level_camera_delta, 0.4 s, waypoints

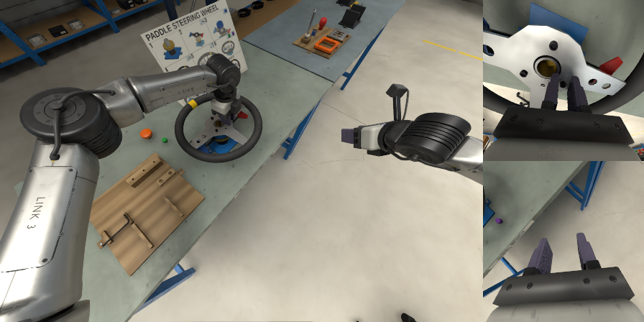R 329 382 284, -13 76 63, 98 0 21, 44. L -49 451 403, 0 100 0, 51 0 86, 18. Base. Head 0 63. Camera 565, 0 89 45, 100 0 0

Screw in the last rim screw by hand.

R500500500500501500500 L500500500500403500482 B500500500 E498500
